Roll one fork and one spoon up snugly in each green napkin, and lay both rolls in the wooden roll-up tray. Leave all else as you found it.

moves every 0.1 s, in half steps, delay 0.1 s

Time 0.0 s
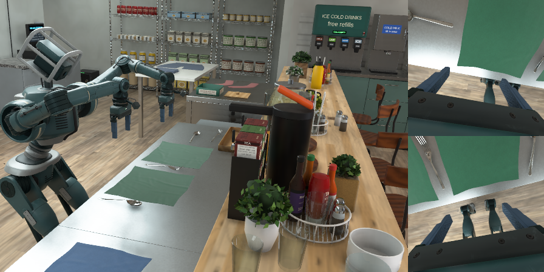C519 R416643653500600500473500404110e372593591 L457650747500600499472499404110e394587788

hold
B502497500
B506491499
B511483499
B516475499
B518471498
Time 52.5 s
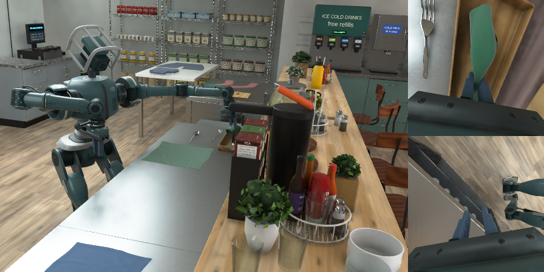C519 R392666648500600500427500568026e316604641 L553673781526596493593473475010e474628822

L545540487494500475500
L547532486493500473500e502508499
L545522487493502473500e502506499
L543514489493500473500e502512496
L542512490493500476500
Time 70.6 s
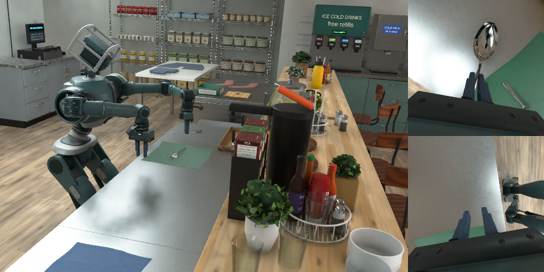C519 R435676673500600500404500528026e374608631 L483677768500600501519501402007e450627836

L469504446500594502500
L471502445500592502500
L470502443500594500500
L469504446500594500500
L469504446498594502500e507500457
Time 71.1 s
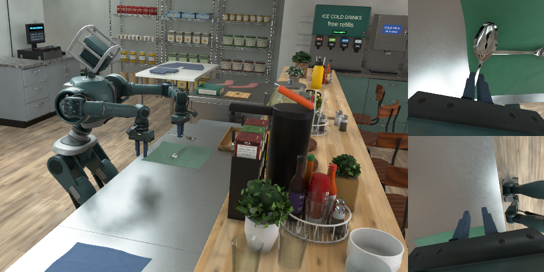C519 R435676673500600500404500528026e373608631 L475678753501600501437501422007e453628825

L469504446500592502500e505494459
L471504445500592500500
L471504445500592500500
L471502449498586502500
L474502455498578500500
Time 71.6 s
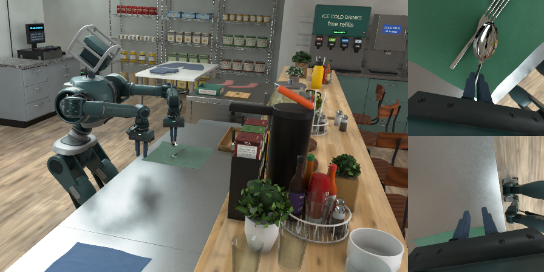C519 R435676673500600500404500528026e374608631 L466679737500600501400500504007e454628811

L481502464500560500500
L487502477500540500500
L495500491500518500500
R500500500
L500500500500500500500
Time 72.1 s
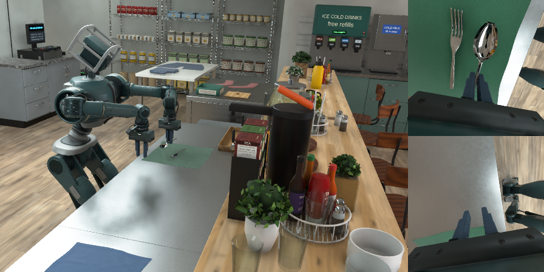C519 R435676673500600500404500528026e374608631 L462679732501600500407500536007e454628806

L500500500
L504500498
L525504491500496500500
L546508482500492500500e497496478
L557512476500492500500
L558514478498492500500
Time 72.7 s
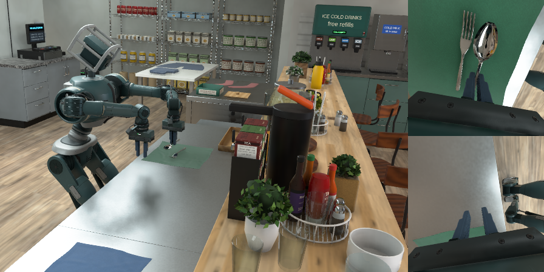C519 R435676673500600500404500528026e374608631 L469680729500600500405500533007e454628803

L538520485
L521522491
L506526497500498500500
L500526500500498500510
L500516500500500500508
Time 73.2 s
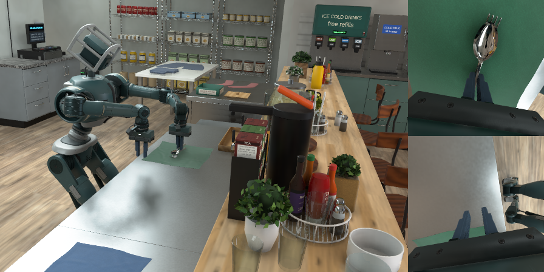C519 R435676673500600500404500528026e374607631 L476687726500600500404500529007e453632798

hold
hold
hold
hold
L493468511500500500511
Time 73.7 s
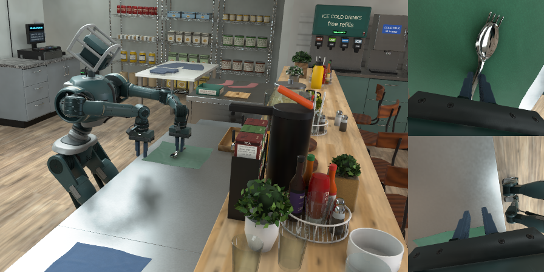C519 R435676673500600500404500528026e374607631 L476687726500600500404500529015e453632798

L484442528
L464456561e510474573
R501502506 L443494592e505496604
R509508535498502500500 L434512609502498500500e497510617
R515516571 L433514605e488510612
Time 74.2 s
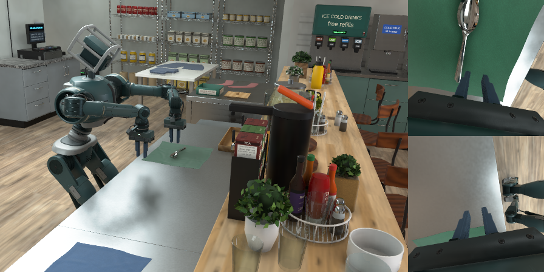C519 R436677676500600500404500529026e376607632 L465681744501600500404501529026e454629819

R519526602 L447514588e485504589
R523528612 L464512561
R521524598e575496553 L480506531
R513518571e554494543
R507510539
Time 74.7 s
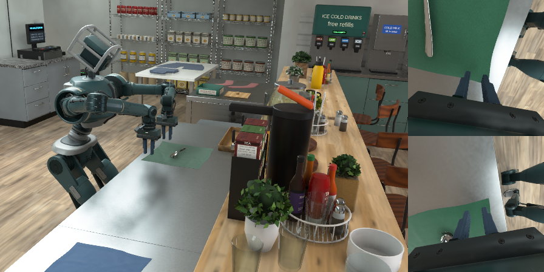C519 R440683701500600499404500529026e396606645 L457683758500600500404500529026e451629833

hold
R500500500
hold
hold
hold
R496522501 L492522503
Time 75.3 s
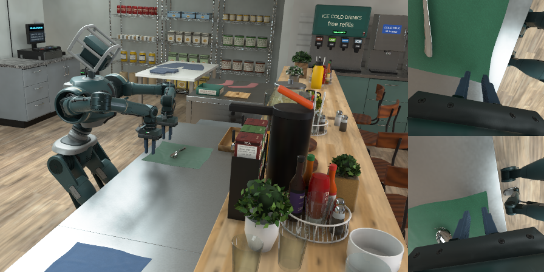C519 R440684703500600500404500529026e397606645 L457683758500600500404500529026e451629833

R492542501 L484542504498500500500
R494542501 L486542504
R498526502 L494526503
R498512500 L500512502
R498508500 L500508500
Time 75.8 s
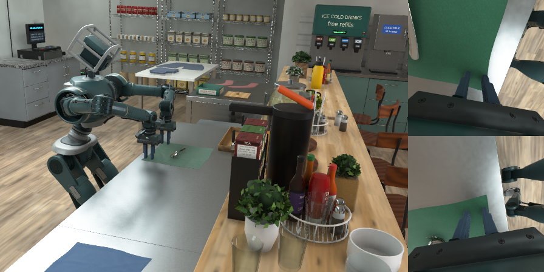C519 R439691703500600500404500529026e398609645 L454690759500600499404500529026e450633834

hold
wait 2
R498508500500500502494 L500508502500500502494
hold
R500508500500500502494 L500508500502498500494
R500508498500500500494 L500508500
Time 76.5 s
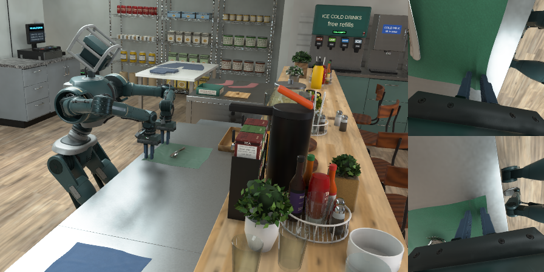C519 R439691703500600500404500529018e398610645 L454690759499600499404500528016e450633834

R498508498500500500494 L500508500500500500495
R498508498500500502495
R500508498500500502496 L502508502500500500497
R500508500500500500497
L502508502502500502497
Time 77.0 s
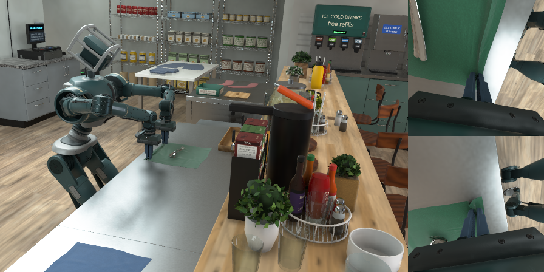C519 R439691703500600500404500529006e398610645 L454690759500600499404500528004e450633834

R500508498500500502497
hold
hold
R500508498498500500504
L500508502500500500504
